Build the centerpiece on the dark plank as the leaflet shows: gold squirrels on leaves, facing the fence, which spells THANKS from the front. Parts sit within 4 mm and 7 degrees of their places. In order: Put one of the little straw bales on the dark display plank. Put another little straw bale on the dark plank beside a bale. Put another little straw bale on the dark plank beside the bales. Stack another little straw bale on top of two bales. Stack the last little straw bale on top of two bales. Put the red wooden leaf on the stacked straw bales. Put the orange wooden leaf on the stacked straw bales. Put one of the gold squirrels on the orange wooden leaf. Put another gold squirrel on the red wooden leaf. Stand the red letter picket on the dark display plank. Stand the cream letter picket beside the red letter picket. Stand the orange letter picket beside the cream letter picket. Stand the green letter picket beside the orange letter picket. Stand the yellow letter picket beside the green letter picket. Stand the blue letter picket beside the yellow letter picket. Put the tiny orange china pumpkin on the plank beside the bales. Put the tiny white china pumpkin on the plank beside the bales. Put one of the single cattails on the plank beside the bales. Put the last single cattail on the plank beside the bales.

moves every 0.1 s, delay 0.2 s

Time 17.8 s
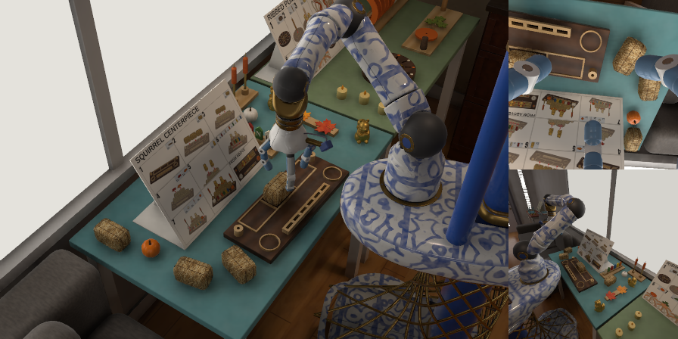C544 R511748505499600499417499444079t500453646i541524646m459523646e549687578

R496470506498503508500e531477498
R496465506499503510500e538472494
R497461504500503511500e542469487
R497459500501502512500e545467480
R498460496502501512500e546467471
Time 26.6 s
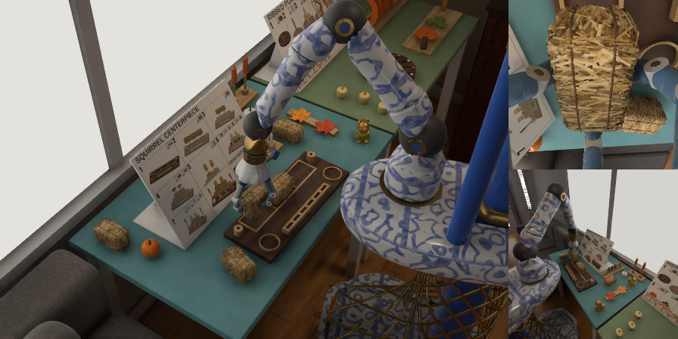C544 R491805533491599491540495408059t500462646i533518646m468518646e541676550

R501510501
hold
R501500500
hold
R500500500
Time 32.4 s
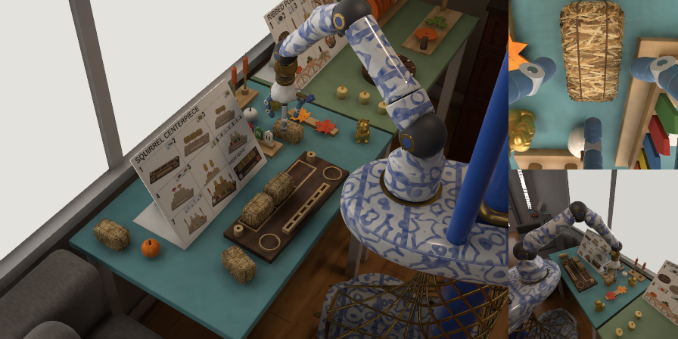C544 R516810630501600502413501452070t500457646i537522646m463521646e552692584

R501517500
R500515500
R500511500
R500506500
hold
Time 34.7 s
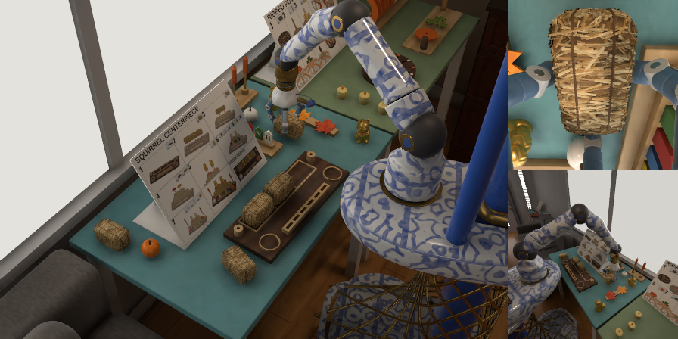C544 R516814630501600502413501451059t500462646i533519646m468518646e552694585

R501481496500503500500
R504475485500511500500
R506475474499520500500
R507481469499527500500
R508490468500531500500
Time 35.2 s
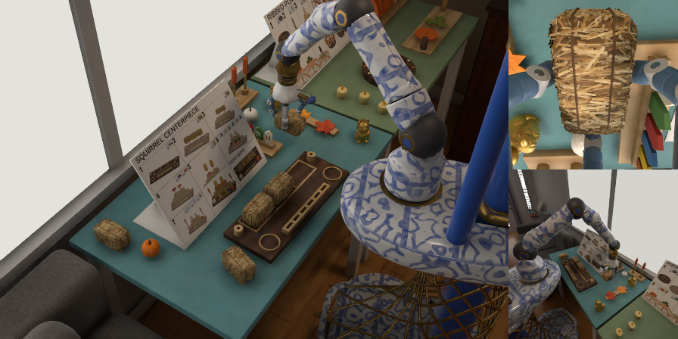C544 R518804624500600502406500467059t500462646i532519646m468518646e554684578

R507497469500533499500
R507499471499533499500
R507499472499533500500
R507500472499533500500
R506500472499532500500
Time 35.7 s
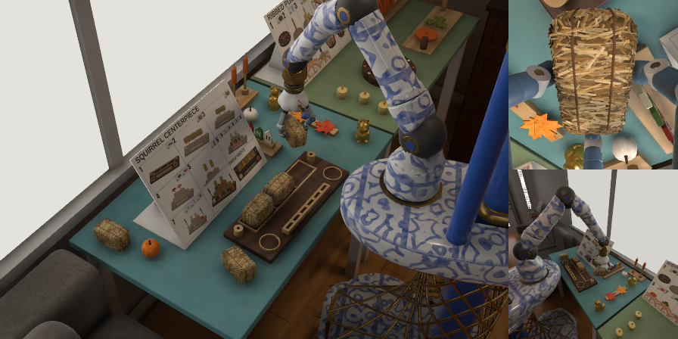C544 R522802607500600502404499528059t500462646i532519646m468518646e552675565

R506500472499532500500
R507500470499533499500
R507501468500532499500
R507508468500528500500
R507516471499523500500i491493497
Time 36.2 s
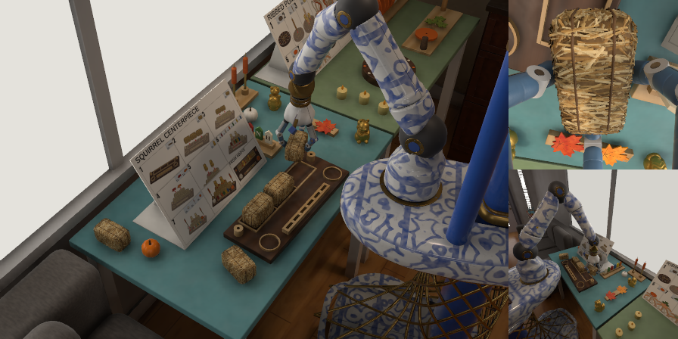C544 R525802590500600501439499580059t500462646i532519646m468518646e549671554

R505519482499514499500
R502516493
R500509499500501500500
R500503500
hold
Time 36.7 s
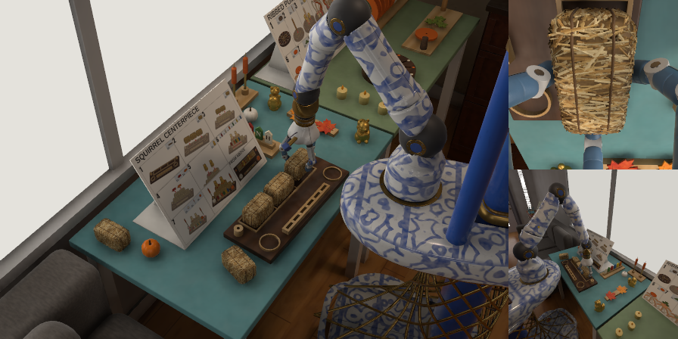C544 R527810582500600501460499592059t500462646i533519646m468518646e545673553

hold
R500504500
R499508500500500501500
R499509501
R500508500
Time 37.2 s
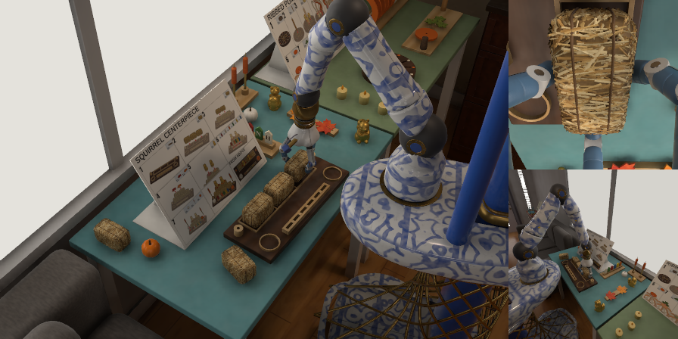C544 R527812582500600501460499592059t500462646i533519646m468518646e544675555

R500505500
Rt500506499i493495498m507496498
Rt500502500i497498500m502499500
Rt500499500i501500500m500501500
Rt500499500i501501500m499501500
Rt500498500i502501500m498501500
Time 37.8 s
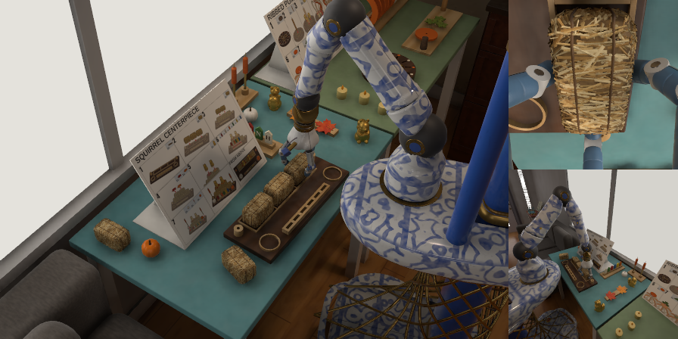C544 R527814582499600501460499592062t500461646i534520646m467519646e544676556

Rt500498500i502501500m498501500
Rm498501500
Rm498501500
Rt500499500m498501500
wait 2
R500493500
R500486500t500497500i503502500m497502500
R500482499t500494500i505503500m495503500
R499481498t500495500
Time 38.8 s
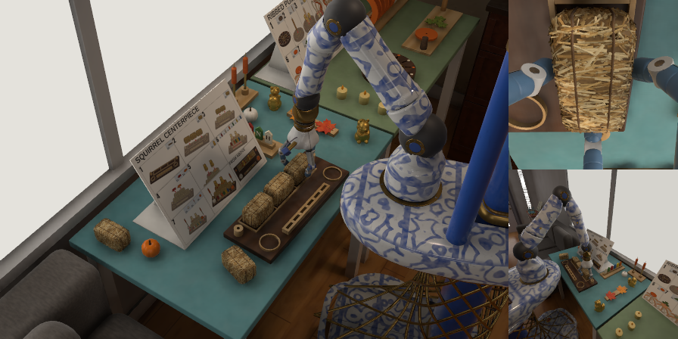C544 R527812582499600501460499591067t500458646i536521646m464521646e545674555

R497478493
R493477484500499499500
R487484471500498499500
R481493460500497500500
R478498455500496500500
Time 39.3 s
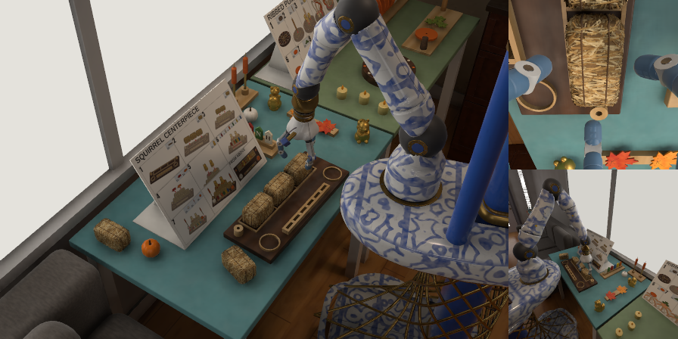C544 R525801577499600501459498591078t500453646i541523646m459523646e549667543

R478499455500497500500
R478500455500497500500e493501470
R479500454499496500500e493503470
R479500454499495500500e494503473
R479500455500495500500e495504474
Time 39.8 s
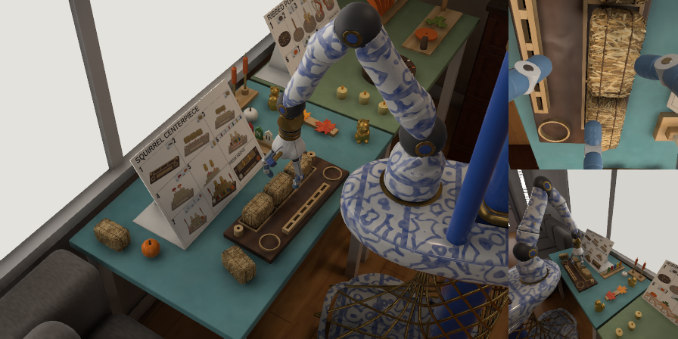C544 R512800552499600502453498588078t500453646i541523646m459523646e546667526

R478500455500496500500
R478500454499496500500
R479500455499495500500
R479500455500495500500
R478500455500496500500
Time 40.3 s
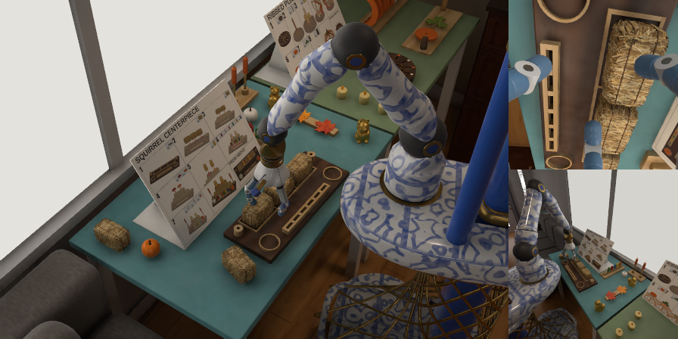C544 R499800524499600501445499583078t500453646i541523646m459523646e543670511

R478500455499497501500
R479501455499496501500
R480503456500496500500
R482511462
R486519471499499501500
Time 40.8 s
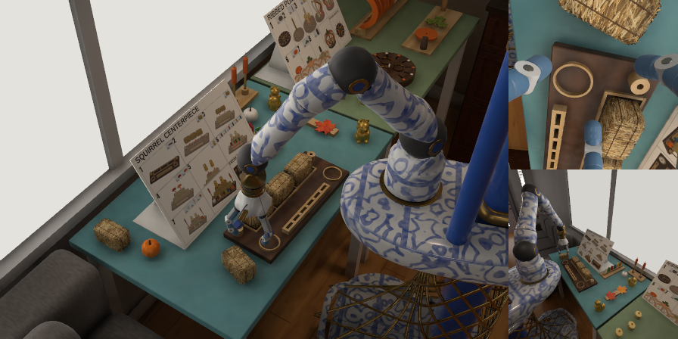C544 R488800501499600501439498579078t500453646i541523646m459523646e540677498

R492520484499499501500
R497517494
R500510499
hold
hold
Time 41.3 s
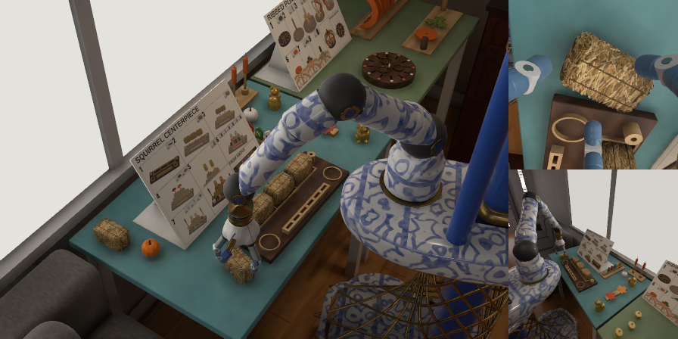C544 R483809490499600501438498578078t500453646i541523646m459523646e535685492

hold
R500506501
R500512501
R499515501
R499515501
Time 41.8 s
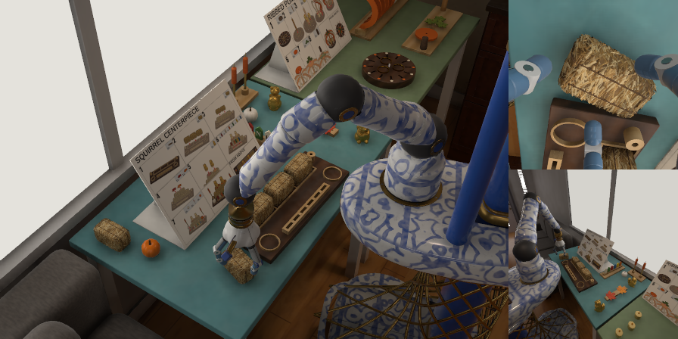C544 R483812490499600501438498578078t500453646i541523646m459523646e534686492

R500514501
R500511500
R500506500
hold
hold
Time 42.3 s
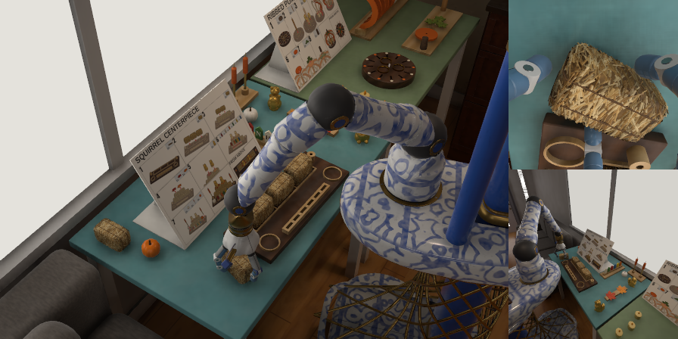C544 R483819490499600501438498578078t500453646i541523646m459523646e531690492

Rt500503500i498499500m502499500
Rt500508500i493496500m507496500
Rt500512500i490494500m510494500
Rt500512500i490494500m510494500
Rt500510500i490495500m510495500
Rt500501499i497498499m503499499
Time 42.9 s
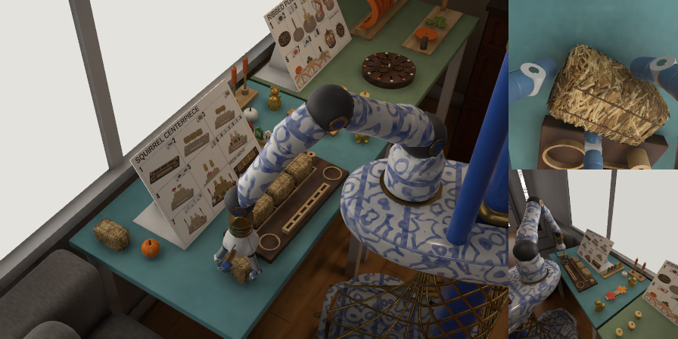C544 R483819490499600501438498578062t500462647i534519647m466520646e531690492

Rt500504498i493496498m507496498
Rt500507497i489494496m511494496
Rm510494497
R500497500
R500494500i490495497
R501491500
R501490500
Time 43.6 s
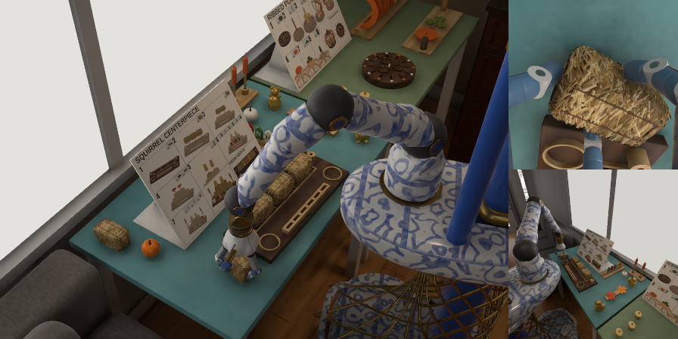C544 R483818490499600501438498578058t500463646i532518646m467518646e531690492

R500491500
R500492500
hold
hold
hold
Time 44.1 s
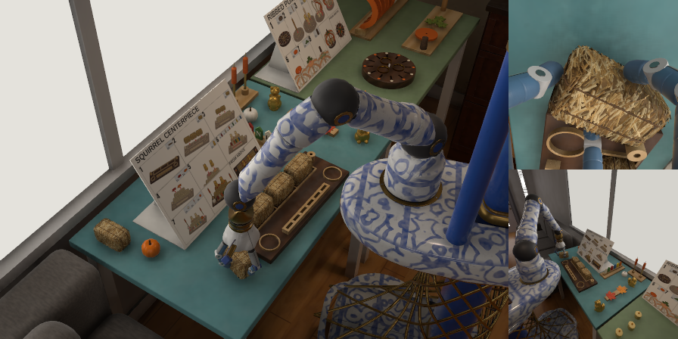C544 R483814490499600501438498578058t500463646i532518646m467518646e533687492

R500490501
R501479503500501500500
R503469510500504500500
R505464518500509500500
R508467529500517500500
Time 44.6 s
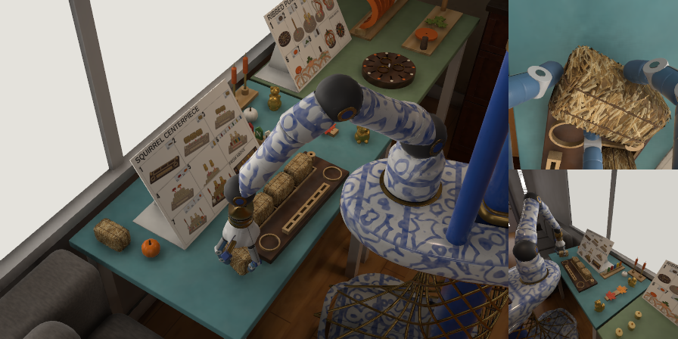C544 R483807491498600501439498579058t500463646i532518646m467518646e537681494

R511474539500525499500m510496497
R512484542500530499500
R512492542500532499500
R511497541501533499500
R511499541501533499500
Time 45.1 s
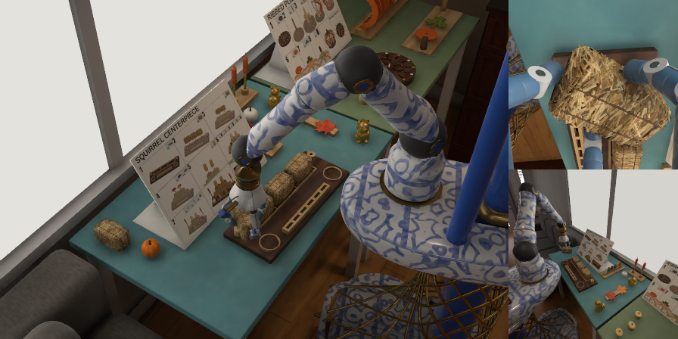C544 R489794510499600500477499597058t500464646i533518646m467519646e545672502

R512500542501533500500
R513500543501532500500e497500507
R512501543500529500500e495502508
R511503539500525500500e493503511
R508507528501516499500e492504509
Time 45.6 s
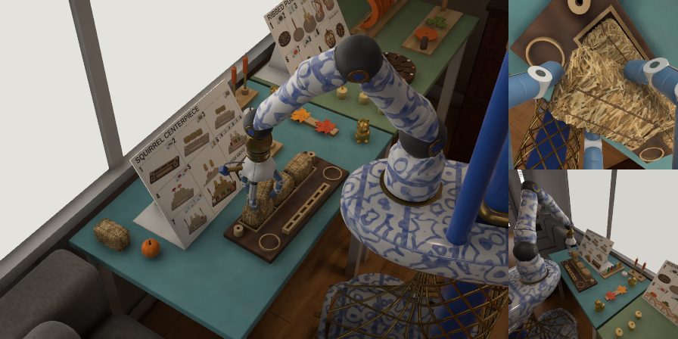C544 R495793534499600501539500592058t500464646i533518646m467519646e544671508

R504510515501507499500e491506506
R501507505e495504502
Re499501500
hold
hold
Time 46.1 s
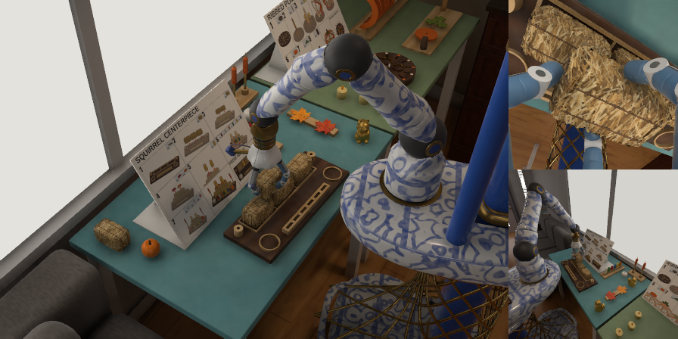C544 R498797544500600501558499582058t500464646i533518646m467519646e540673511

R501504500500501500500
R502508500501502500500
R501509499
R500508499
hold
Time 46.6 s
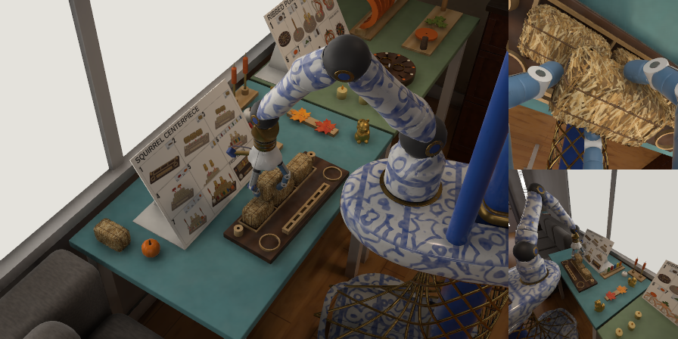C544 R499799544500600502559498581058t500464646i533518646m467519646e539674511

R500501501t500505499i492496498m508496498
R500500500t500502500i497499500m503499500
Rt500499500i501500500m499500500
Rt500499500i501501500m499501500
Rt500498500i501501500m498501500
Rt500497500i502501500m498501500
Rt500494500i505503500m495503500
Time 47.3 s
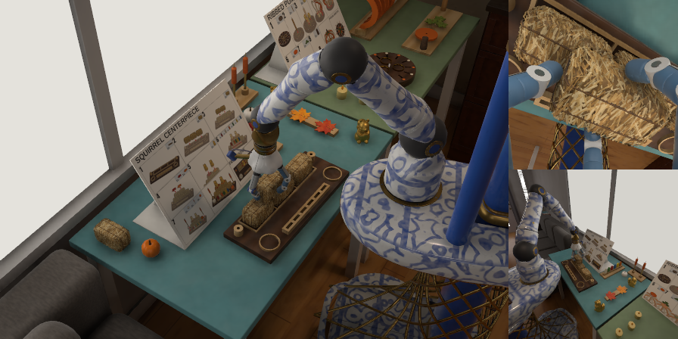C544 R499801544500600502559498581063t500461646i535520646m465520646e538675511

Rt500494500
hold
hold
Rt500499500
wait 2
R500490500
R500480500
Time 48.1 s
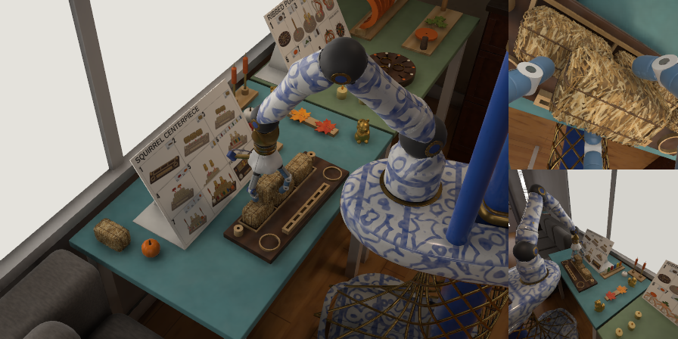C544 R499801544500600502559498581074t500455646i539522646m461522646e538675511

R501471500
R500466500
R500470500
R500479501
R500490501
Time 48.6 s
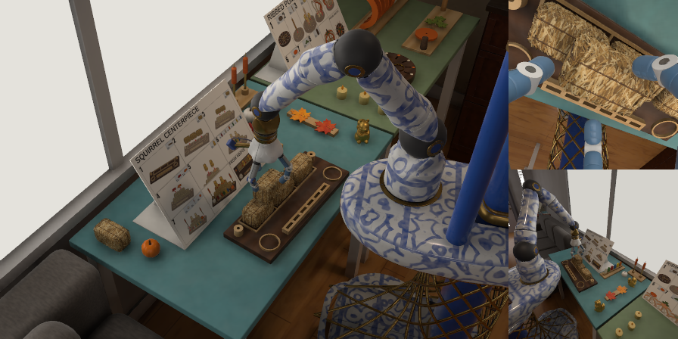C544 R499787544499600502559499581074t500455646i539522646m461522646e548667510

hold
R500500500
hold
B500501499
B503506495
B509516486
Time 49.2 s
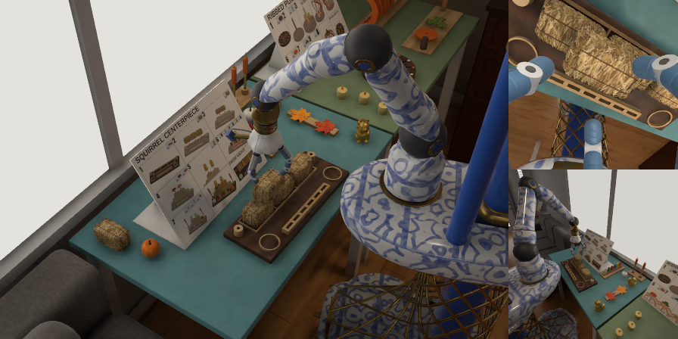C544 R499783544500600502559499581074t500455646i539522646m461522646e549666510

B516527476
B522536467
B527544460
R499500500 B530549455
B531552453
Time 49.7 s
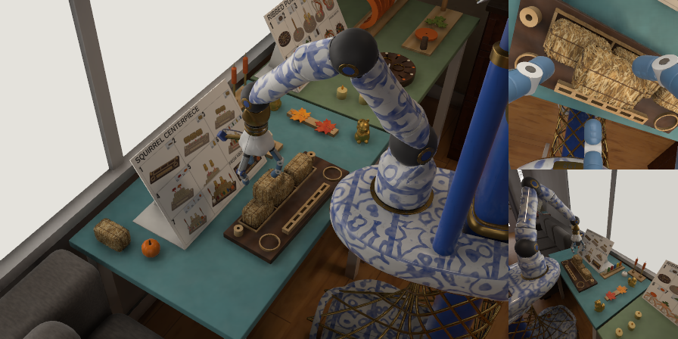C544 R490783542500600502566499575074t500455646i539522646m461522646e535666503

B531552453
B530549455
B527543461
B522536468
B516527476
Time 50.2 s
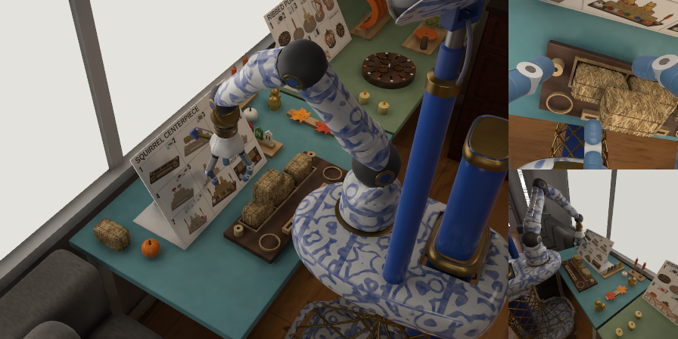C544 R471783541501600502578498563074t500455646i539522646m461522646e509667494

B509516486
hold
hold
hold
hold
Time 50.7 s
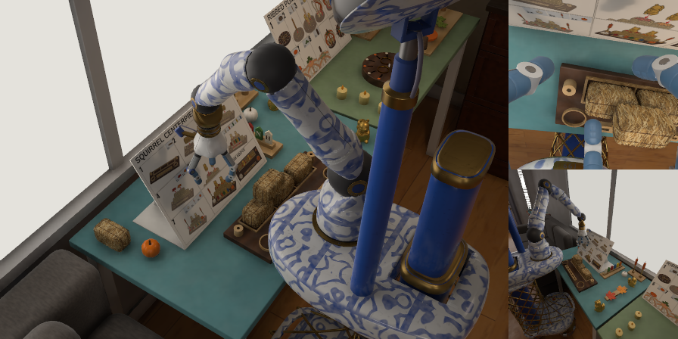C544 R464783542501600502581498558074t500455646i539522646m461522646e501667493

hold
hold
R496492496501500499500t500497500i502502500m498501500
R490485490502500497500
R481482480504501494500i502501500
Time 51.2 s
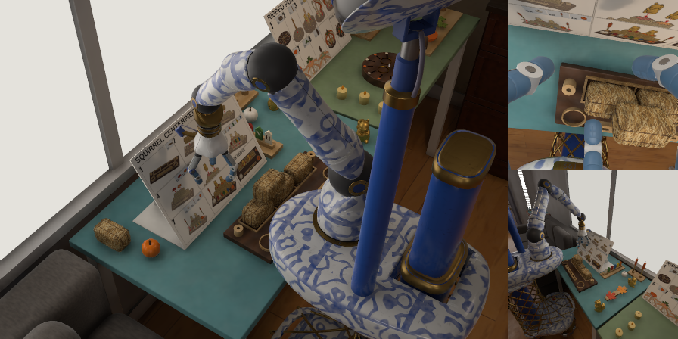C544 R464783541501600502581498558074t500455646i539522646m461522646e502666492

R472482472506501492500
R466483466507500492500
R464485464507500492500
R463487463506500492500
R462489463506501493500
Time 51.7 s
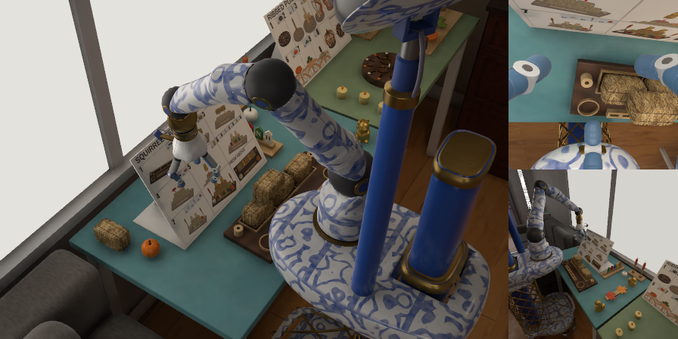C544 R450773528512599512581483556079t500452646i541523646m459523646e498671477

R461492464505501494500
R459495466504501495500
R455502470504502496500
R454510476503502497500
R456521488500503500500
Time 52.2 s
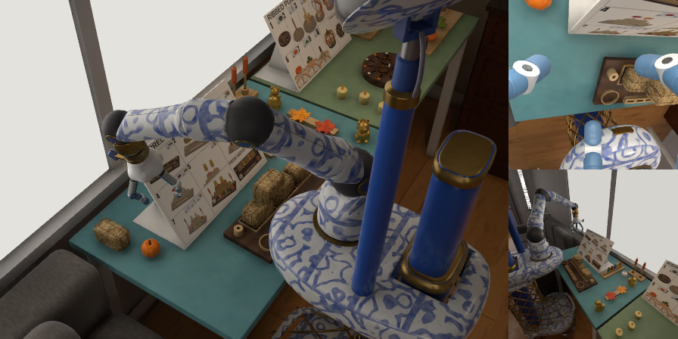C544 R426768507525594523579467551079t500452646i541523646m459523646e485687468

R459530500496503503500
R464536512493503507500
R470540519491503510500
R475543522490503513500
R479544523490503515500
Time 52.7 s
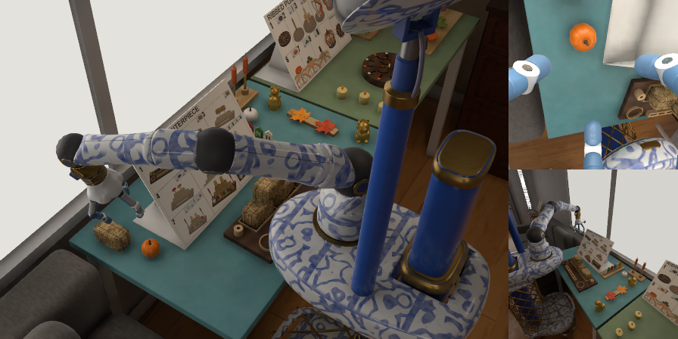C544 R406782506521596517583473549079t500452646i541523646m459523646e470708478

R484543520492503514500
R489541516494503511500
R494532510496502507500
R497522505498501504500e499508501
R499511502
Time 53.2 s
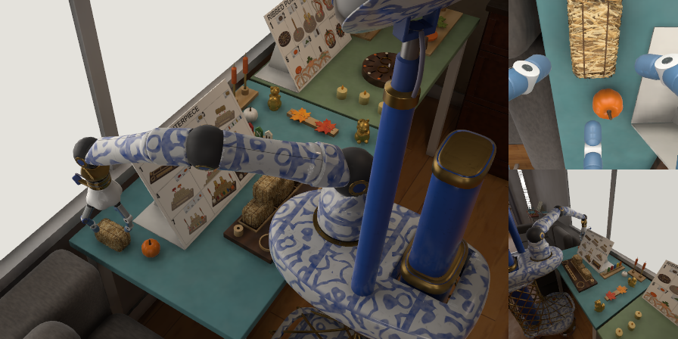C544 R397805516502600503589497546079t500452646i541523646m459523646e466714488

R500504501
R500501501500500501500
R501500500
hold
hold
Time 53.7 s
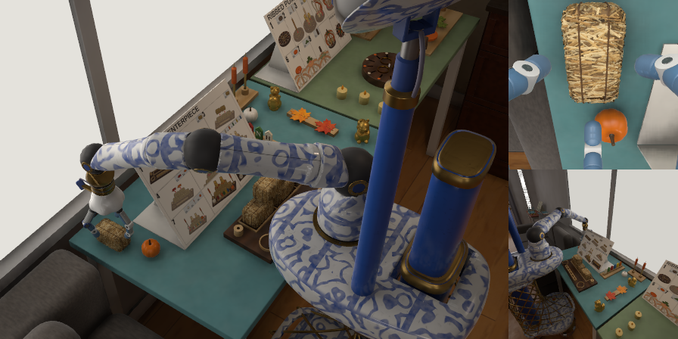C544 R396809516499600502589500546079t500452646i541523646m459523646e466715487

R499506501
R499512501
R499516501
R500517501
R500515501
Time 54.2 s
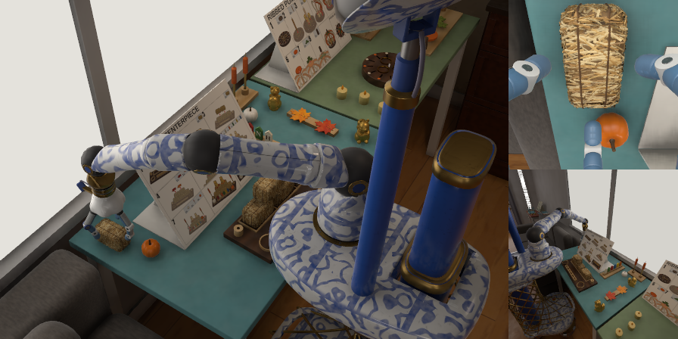C544 R396813516499600502589500546079t500452646i541523646m459523646e465718488

R500511500
R500506500
hold
hold
Rt500503500i497499500m502499500
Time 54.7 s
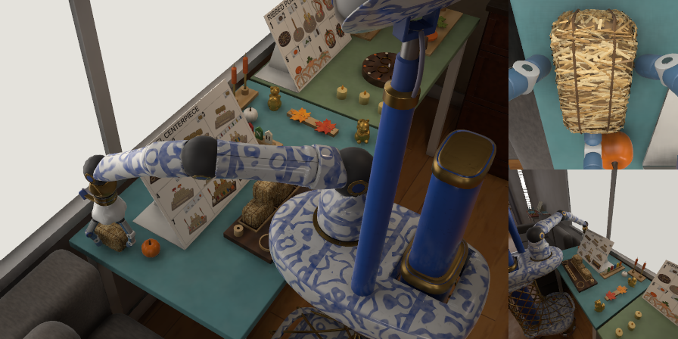C544 R396819517499600502589500546079t500452646i541523646m459523646e465722488

Rt500508500i493496500m507496500
Rt500512500i490494500m510494500
Rt500512500i490494500m510494500
Rt500511500i490494500m510495500
Rt500501499i497498499m502499499
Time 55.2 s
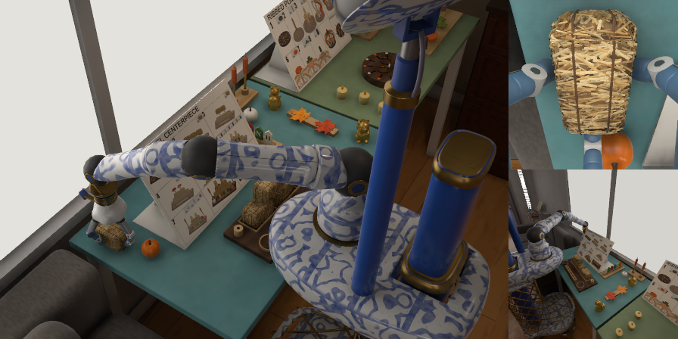C544 R396819517499600502589500546062t500462646i534519647m466519646e465722488

Rt500504498i493496497m507496498
Rt500507498i489493496m510494497
Rt500508498
R500497500
R500494500
R500491500
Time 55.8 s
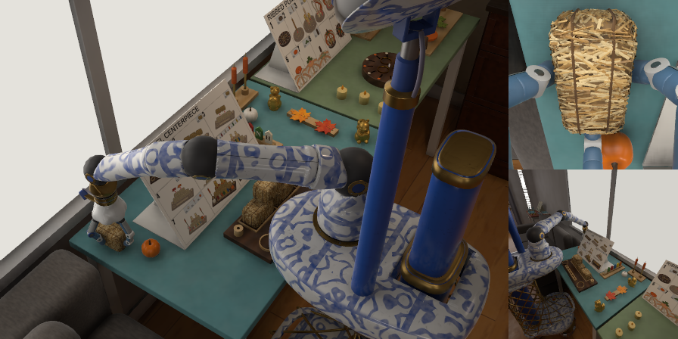C544 R396818517499600502589500546060t500462646i533519646m467518646e465721488

R500489500
R500490500
R500492500
hold
hold
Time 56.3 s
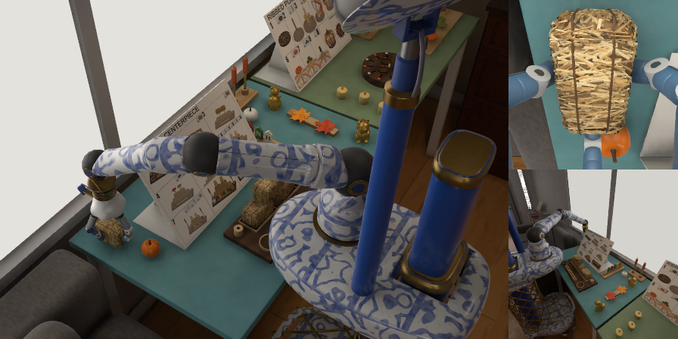C544 R396814517499600502589500546060t500462646i533519646m467518646e465718488

hold
R501488500
R500476501500499501500
R500467502
R499460502501500502500
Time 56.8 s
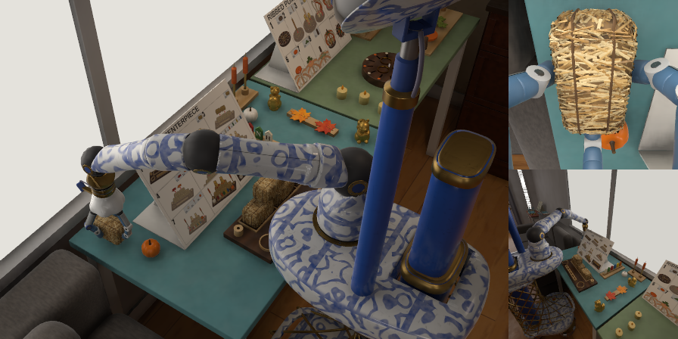C544 R396808517498600502588501547060t500462646i533519646m467518646e466714488

R499453504501500504500
R499448507501500505500
R499448510501499505500
R499449511501499506500
R500449514501498507500
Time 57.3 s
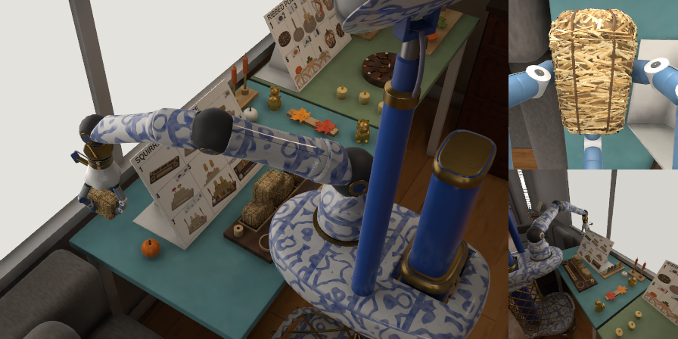C544 R395782520490599503588507547060t500462646i533519646m467518646e473698487

R502449517501497507500e516475504
R506451520501497506500
R510454523501496505500
R518459527501493504500i491493498
R524465530501492502500
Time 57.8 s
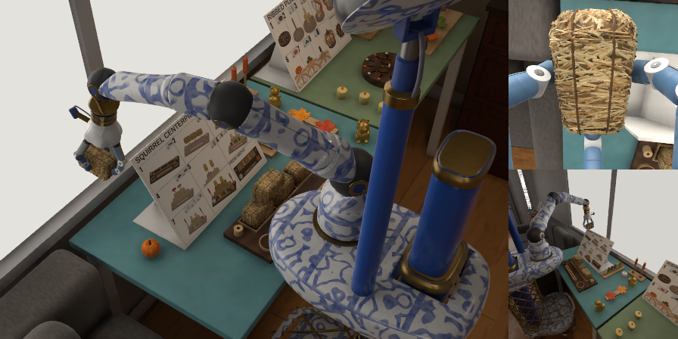C544 R397755530478597504584517552060t500462646i533519646m467518646e483683490

R531474531501490500500
R537482531501489498500
R542489530501488497500
R545495529502487498500
R546500526502487499500
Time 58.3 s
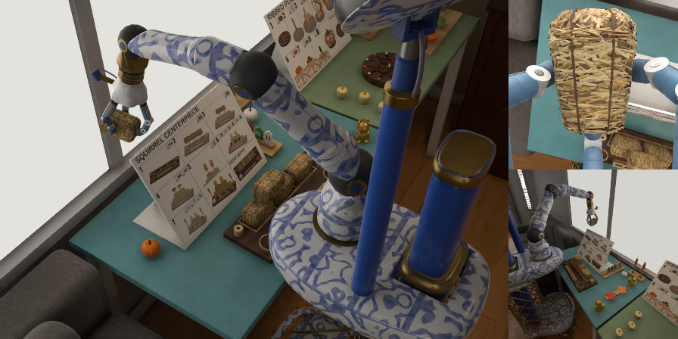C544 R418742549478597501570515570060t500462646i534519646m467519646e495672498

R548503523503487499500
R548507520503487499500
R549509518503487500500
R549511516504487500500
R550513515504487500500
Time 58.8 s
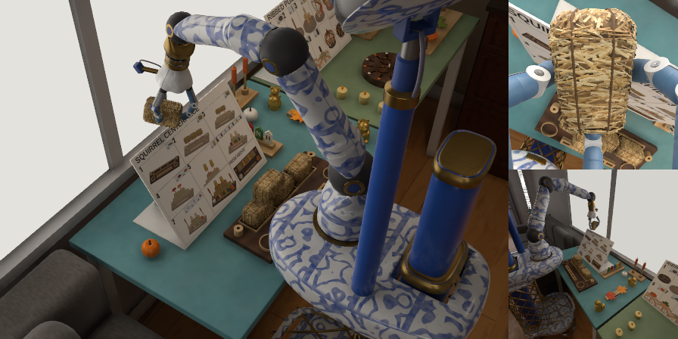C544 R442745559477597501552511585060t500462646i534519646m467519646e511662502

R549515513503487499500
R548516512503487498500
R548518512503487497500
R548519511502487497500
R547521509502487496500
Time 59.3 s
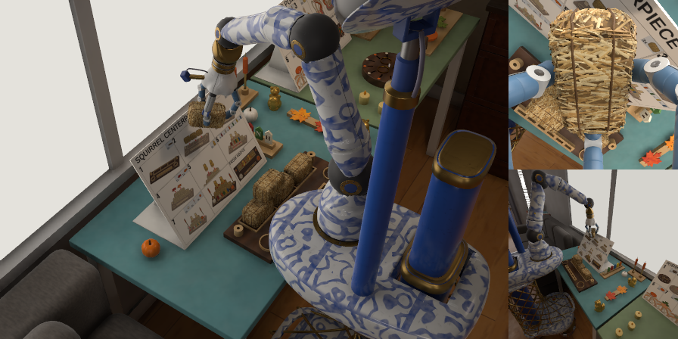C544 R470754567478598502529505596060t500462646i534519646m467519646e524657505

R546523508502486495500
R546525507502485494500
R545526506502484494500
R544527505502482493500e493504510
R542530503502481493500
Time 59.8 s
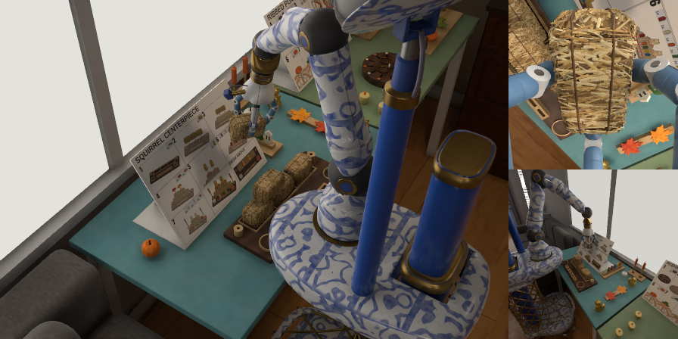C544 R499769571488599500497500600060t500462646i534519646m467519646e527657509

R539534501502480494500
R536537500502480494500
R528538500502483495500
R519537499502488496500
R510530499501494498500
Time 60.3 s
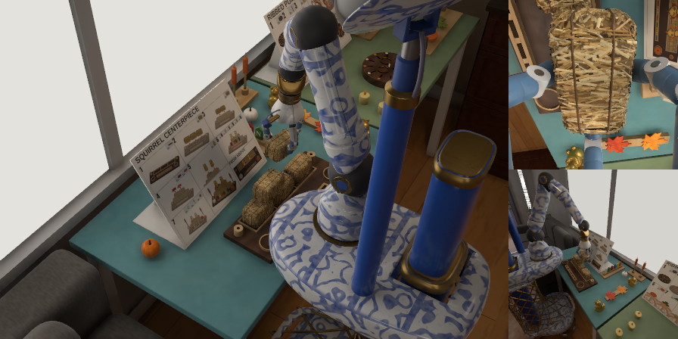C544 R517787572498600501465499594060t500462646i534518646m467519646e521662520

R504521500501498499500
R501511500
hold
hold
hold
